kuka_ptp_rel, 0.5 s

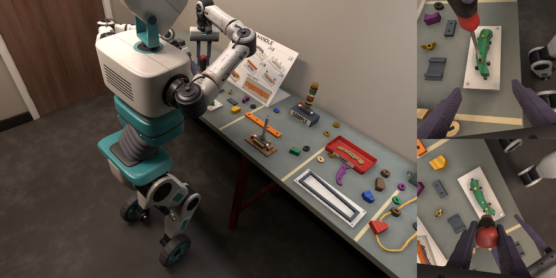R joints 107 -4 -90 73 -73 94 29, 428 87 208, 0 0 -100, -75 67 0, 33. L joints 63 66 -71 115 101 -62 -42, 412 161 70, 6 -57 -82, -99 -10 0, 90. Torso joints 324. Base. Camera -446 -780 889, 53 49 -70, 71 -71 5

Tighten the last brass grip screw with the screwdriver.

R: PTP_REL {A1 -2.81, A2 -0.35, A3 3.87, A4 0.18, A5 -3.95, A6 3.02, A7 -58.08}
R: GRIP(0.0)
